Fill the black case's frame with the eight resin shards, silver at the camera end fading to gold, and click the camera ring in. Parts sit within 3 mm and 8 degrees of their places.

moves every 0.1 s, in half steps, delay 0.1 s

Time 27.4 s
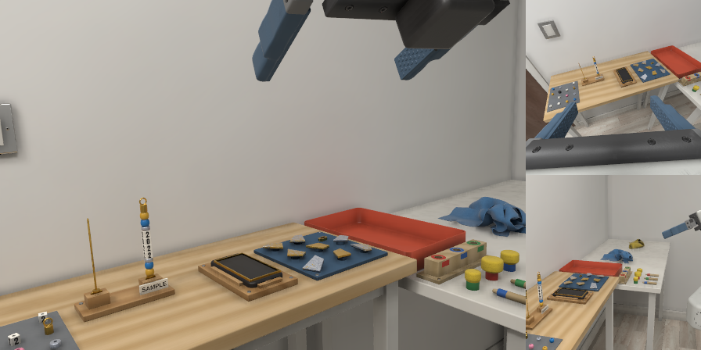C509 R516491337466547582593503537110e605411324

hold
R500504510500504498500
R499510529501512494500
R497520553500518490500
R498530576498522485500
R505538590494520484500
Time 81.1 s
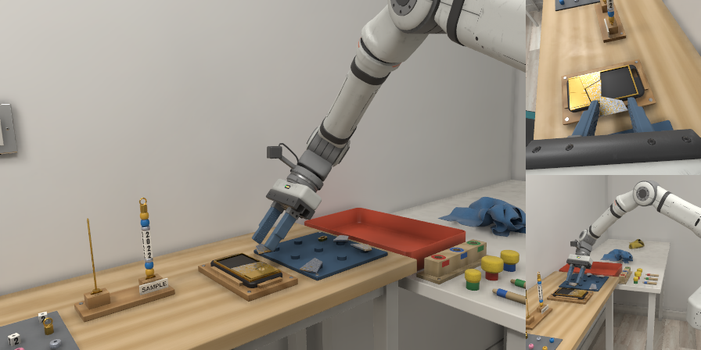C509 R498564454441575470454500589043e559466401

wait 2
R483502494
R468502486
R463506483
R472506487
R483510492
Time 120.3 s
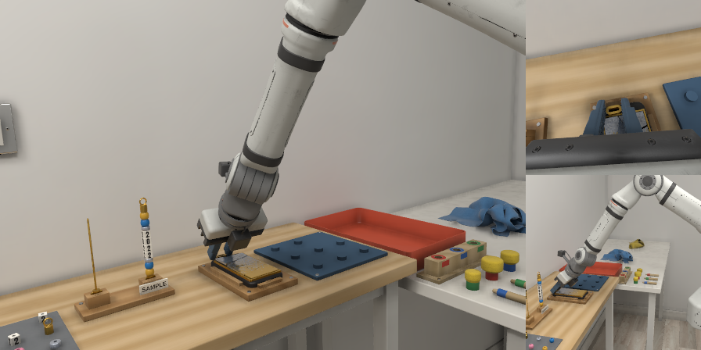C509 R476568458466572560587500549023e535454379

hold
R502524499
R502528499
R502532499
R502536499
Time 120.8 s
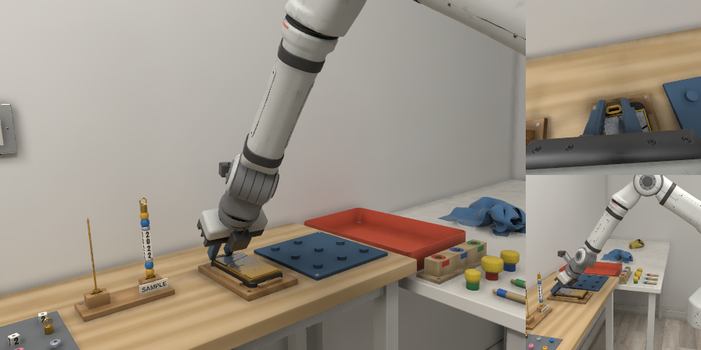C509 R476568459466572561587500549023e535455379

hold
hold
R502540499
R502542499
R502544499
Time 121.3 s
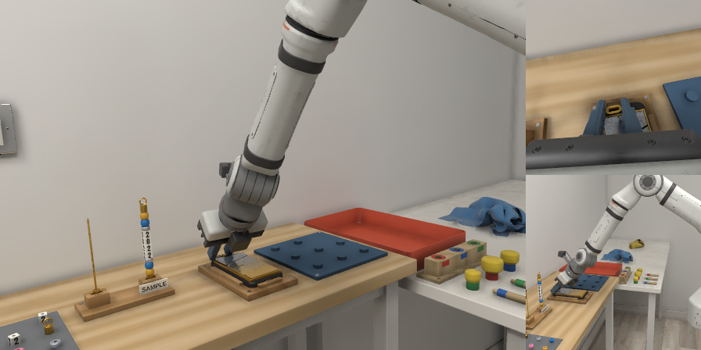C509 R476569459466571561587500549023e535455379

R502548499
R502550499
R502554499
hold
hold
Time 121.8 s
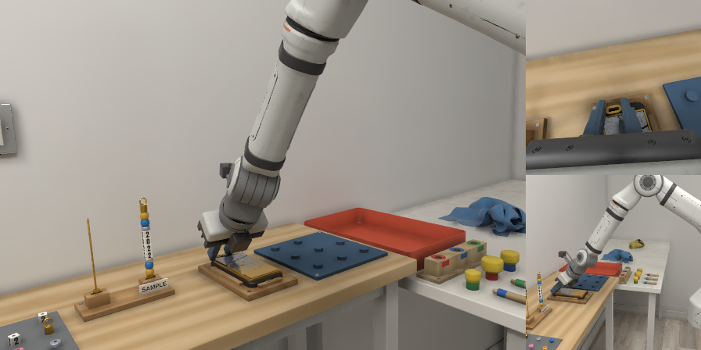C509 R476569458466570562587500549023e534455379

R502536499
R502520499
R502510499
R502502499495500497510
R502500499496500499507
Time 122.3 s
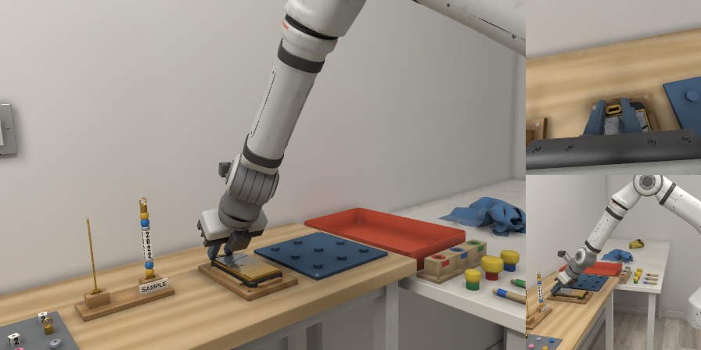C509 R476569459466572560587500549023e535454379

hold
hold
hold
R500498500
R500496500
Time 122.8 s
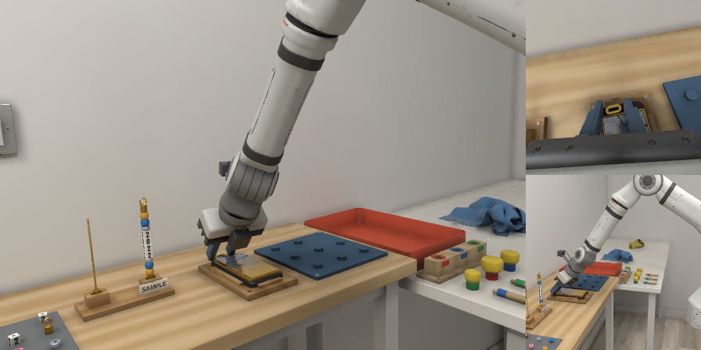C509 R477568458467573559587500549030e535454379

hold
R500498498
hold
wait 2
R498498501
R498498501500500500484
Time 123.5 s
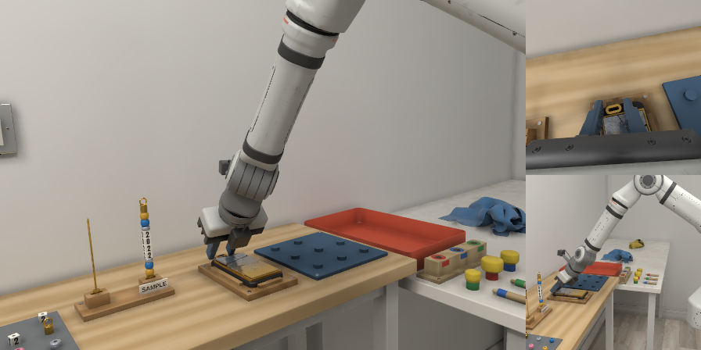C509 R477568458467574559587500549030e536453379

hold
R500500500
hold
hold
hold
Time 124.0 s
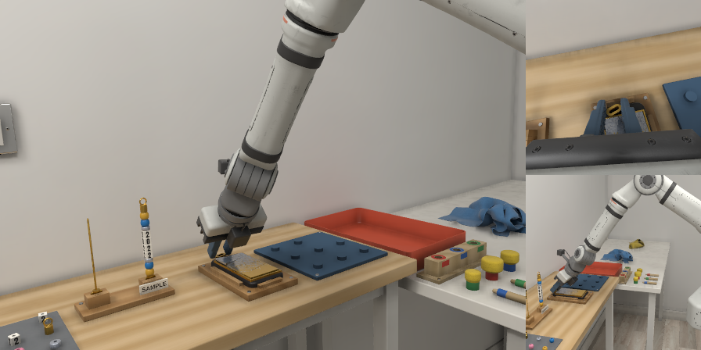C509 R476568458467574559587500549022e536453379

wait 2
R500498500
R500496500500502500500
R500494500500510500500
R502496500500518500500
R502498499500526500500
R504500499500530500500
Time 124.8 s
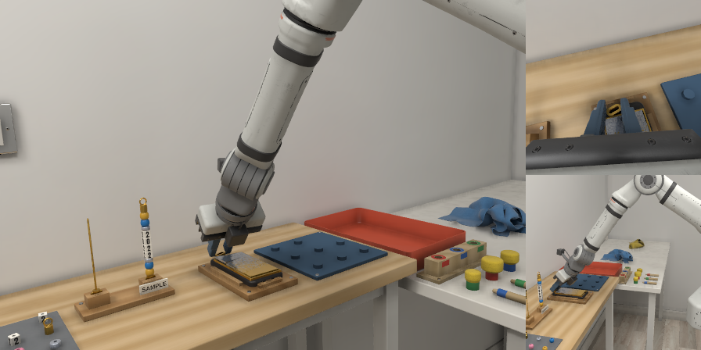C509 R476567459470574561590500543022e535453378

R502500499500532500500
R502500499500530500500
R502502499500522500500
R502502499500514500500
hold
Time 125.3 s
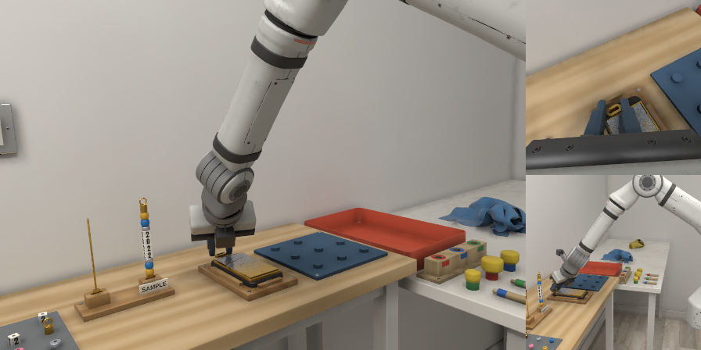C509 R477567458485574566598501521022e530455375

hold
hold
R500500502
hold
R500500502500502500500
hold
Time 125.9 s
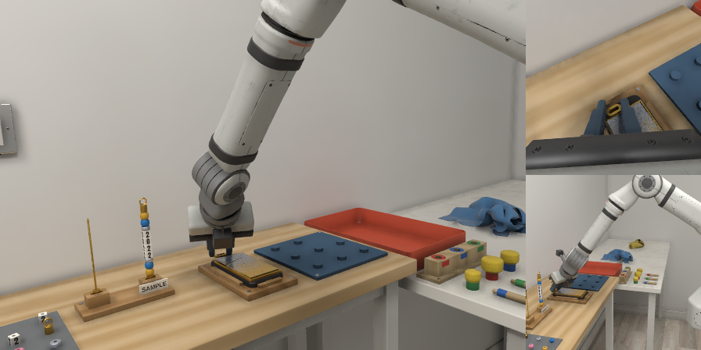C509 R477567458487574567598501518022e530456375

hold
R500500500500500500510
R500498500500500500505
R500492500
R500486500
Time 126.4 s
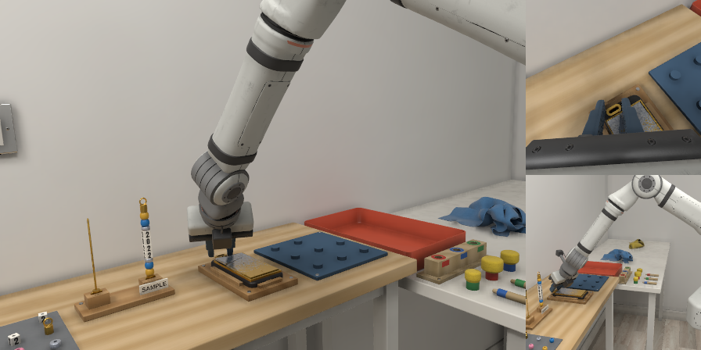C509 R477567459488574567599501517027e530456375

R500488500
hold
hold
hold
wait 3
R500500500500486500473
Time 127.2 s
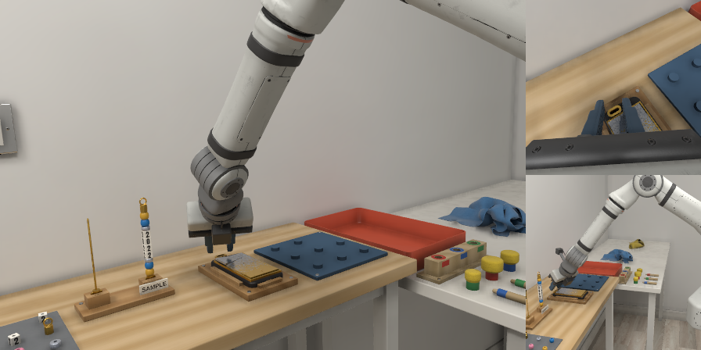C509 R477565459488574567599501517027e530455375

R498500500500474500500
R498500500500468500500
R496498499500468500500
R498500501500468500500
R500500500500468500500
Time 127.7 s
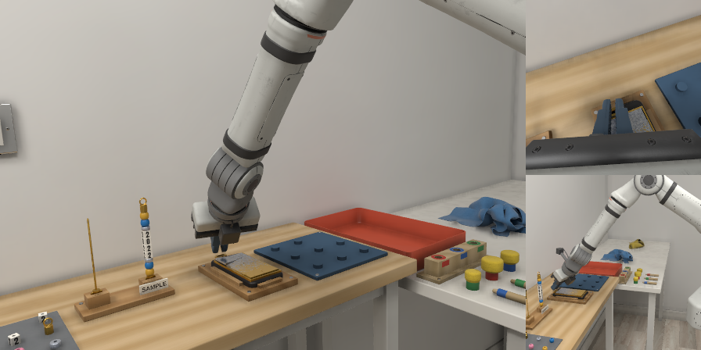C509 R476565459476574563593500536002e533453376

R500502500
R499502498498490500500
R499502498500498500500
R500500500
hold
